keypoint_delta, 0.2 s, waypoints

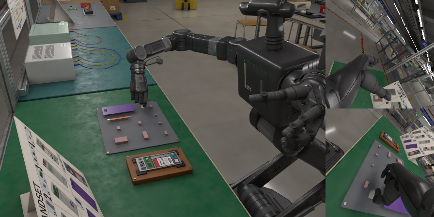R -86 637 1194, 0 100 -1, 15 -1 -99, 21, tips 17 22 107, 17 73 107, 6 43 74, -10 40 66, -21 39 60. L 200 283 490, -96 15 -24, -26 -11 96, 96, tips 15 12 123, 21 -106 124, 4 -106 125, -13 -107 122, -28 -104 102. Base. Camera 665, 0 48 88, 100 0 0

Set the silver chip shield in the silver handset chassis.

R490502526497499498503500508t500499501i500499500m500500500r500500499l500500500 L500500499 B500501500
